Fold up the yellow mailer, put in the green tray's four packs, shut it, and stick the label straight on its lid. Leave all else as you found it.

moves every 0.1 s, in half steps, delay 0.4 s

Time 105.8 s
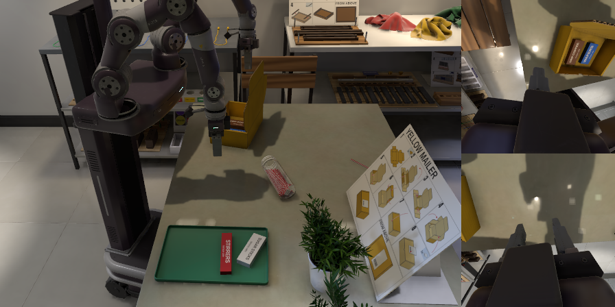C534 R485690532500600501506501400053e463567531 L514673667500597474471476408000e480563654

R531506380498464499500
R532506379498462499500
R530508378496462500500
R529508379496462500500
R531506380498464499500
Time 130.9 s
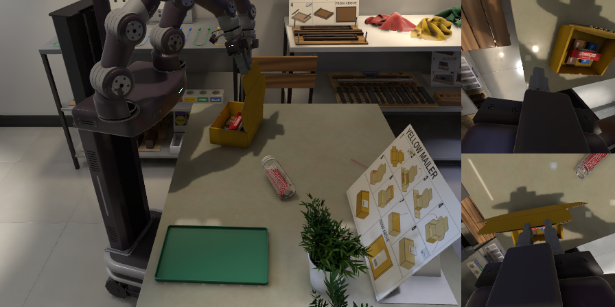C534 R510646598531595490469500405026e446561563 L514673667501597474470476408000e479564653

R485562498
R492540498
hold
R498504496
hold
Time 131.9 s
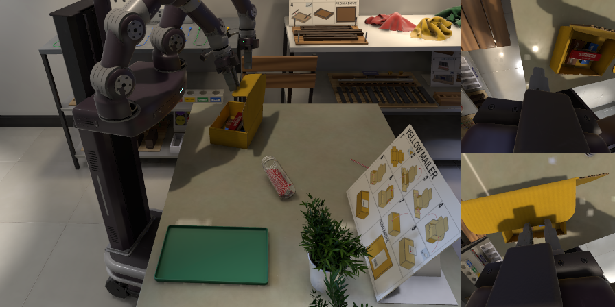C534 R501664601530595491470500405025e446565568 L514673667501597474471476408000e479564653

R484472395514500508500 L562496444
R492500385515498509500 L549496457
R502522384515498509500 L526498476
R514534392515500507500
R538548415515500507500 L499498497
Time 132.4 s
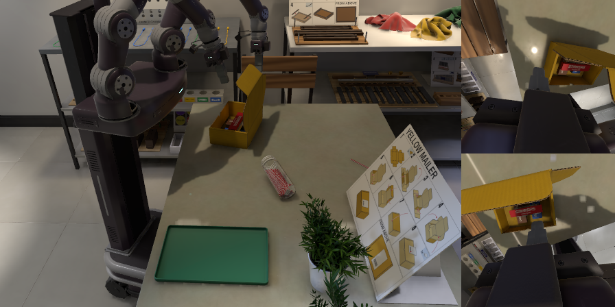C534 R492653593528596495470504405000e436555558 L528672656500597475471476408000e486566647

R559562438515500507500
R563560458515500507500 L500498500
R553548474513500506500
R529524487508500502500
R506506494
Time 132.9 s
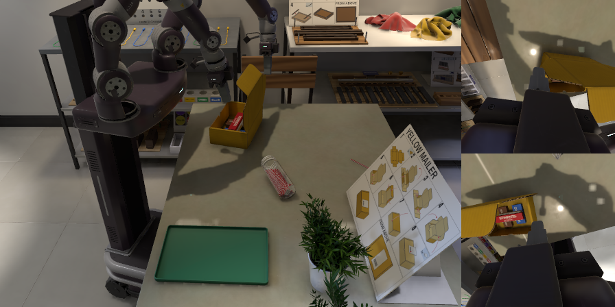C534 R495660564520597511471517406000e440552542 L534672650501597474471476408000e489567644

hold
hold
R501502510501498498500 L492502490
R503506518 L484502483501498498500
R503504518 L485500482
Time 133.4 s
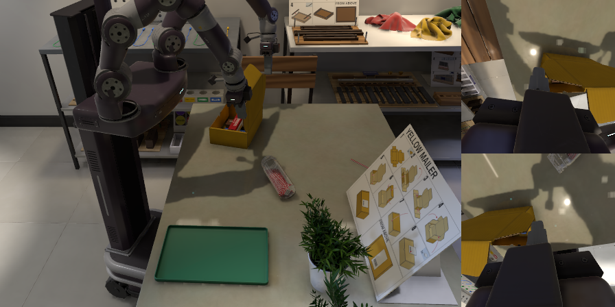C534 R506671558515597520470524408000e454561539 L535672650501597474471476408000e489567644

R501500514 L489498484
R490500513 L482502491
R481504516 L472506492
R477504519 L467506492
R477506519 L466508494
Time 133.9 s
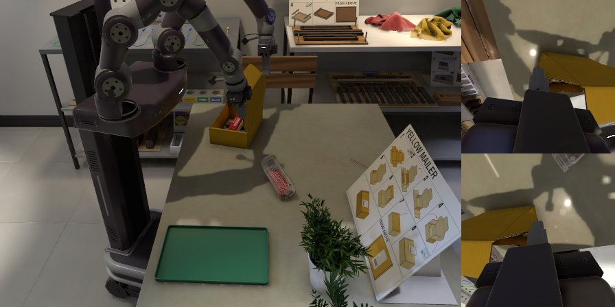C534 R507672561516597520471524407000e455562540 L533672647502597475471476407000e488566642

R474506519e496494514 L462508493e495500501
R470508522 L460508492
R482506515 L472508492
R494502506
hold
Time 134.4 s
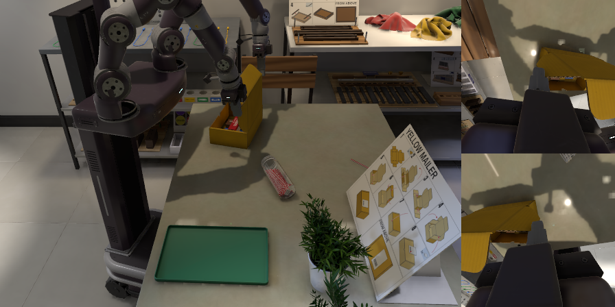C534 R502672564516597520471524407000e452561542 L527673648503597476471478407000e485563642

hold
R499502502 L494502494
R488502516 L478504489
R478504533 L462506482
R480506541 L457506471
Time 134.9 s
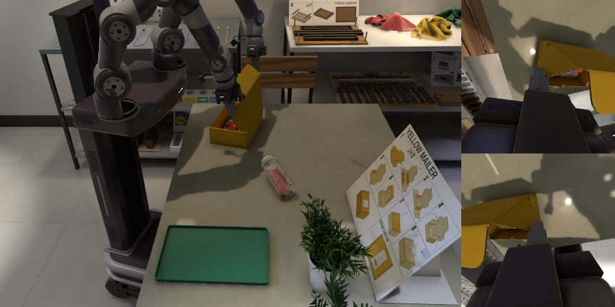C534 R498673568516597520471524407000e451560544 L522673647502597475471477407000e483562643

R486504546 L461506467
R496502542500500500500 L471502463
R502498532 L482498468
R504492493 L507492500
R507486450 L532486536
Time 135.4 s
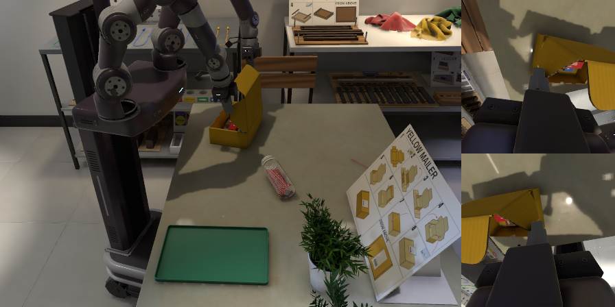C534 R494674574516597520471524407000e450560548 L515674644502597475471477407000e480560641

R519486427 L555484548
R534488429 L567488536499498502500
R559494475502510501500 L560494482499490502500
R573500526502520504500 L543500433500480504500
R548502536502516504500 L517500438
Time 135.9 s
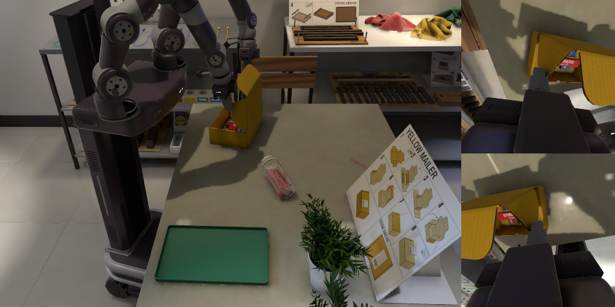C534 R495673575516597520471524407000e450559548 L515673643502597475471476407000e479560640

R513502529 L493500465500496500500
R494500522 L480500483
R490500517 L480500490
R492502516 L484502488
R495504516 L486504484
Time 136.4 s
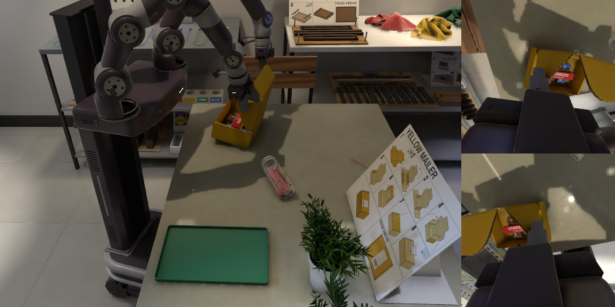C534 R509672572515597520462525411000e457563546 L529672637501597475481475405000e486563637

R493506515 L485506486
R490506513 L482506491
R481508512 L476506497
R472508511 L470510503
R466510510 L465512507
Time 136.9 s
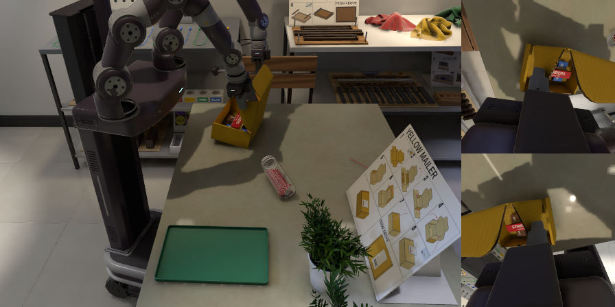C534 R508672577516597520462525411000e457563549 L524673634501597474481475405000e484561635

R469512509 L467514508
R481508505 L480510502
R493502500500500500500 L491504499
hold
hold
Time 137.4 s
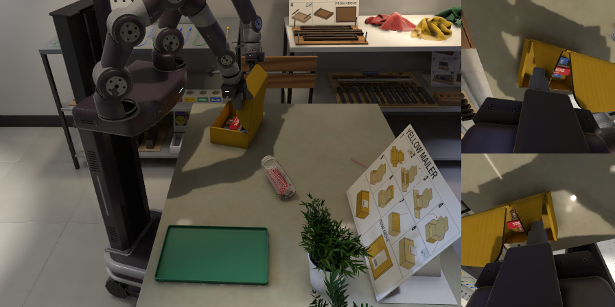C534 R502675580516597520461525411000e455563552 L518675634502597474481475405000e482560636

R496494472 L510494522
R495486446 L524486545
R508478441 L537478543
R521478447 L545476530
R533484464 L547484507
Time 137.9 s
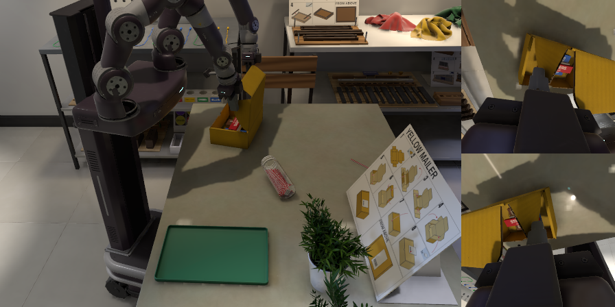C534 R500676581516597520462525411000e454563552 L516676635502597474481475405000e481561637

R541492483 L542492488501498498500
R527498493 L524498487
hold
L498496499
hold
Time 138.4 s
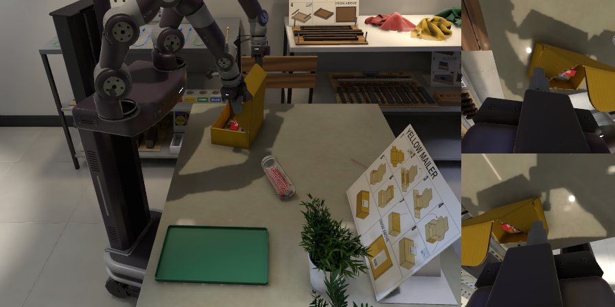C534 R504671568516596521462525411000e454561544 L526672643501597474481475405000e485563640

R498498499500498500500 L498498499500500500500
hold
R509498505 L503498488
R523498516 L510498468
R524500522 L507498462
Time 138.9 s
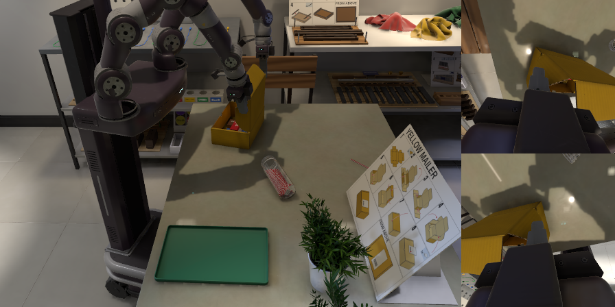C534 R508671568516597520462525411000e456562544 L530672642502597474482475405000e486563640

R511500521501502498500 L494498471
R497498520 L485500482
R490498517 L481500489
R491500515 L483500490
R492502516 L484502488
